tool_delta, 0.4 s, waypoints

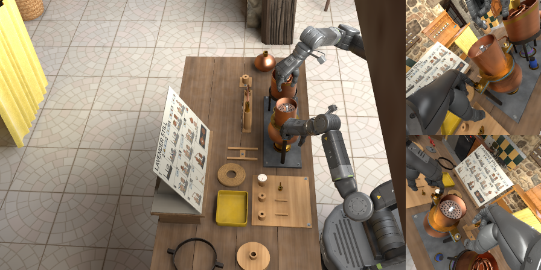R 263 1351 1429, 0 100 0, -91 0 -42, 27, tips 15 18 125, 15 76 125, 7 43 75, -10 40 66, -21 39 60. L 263 1435 1230, -14 99 10, 81 17 -57, 46, tips 15 -3 125, 14 -86 126, 6 -44 74, -10 -41 66, -22 -39 59. Base. Camera 1636, -4 75 66, 100 5 0

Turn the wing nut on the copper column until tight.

R499500500500500500499t500499500i500500500m500500500r500499500l500500500 L529506499500500500503t500500500i500493499m500500499r500500500l500500500 B500500500
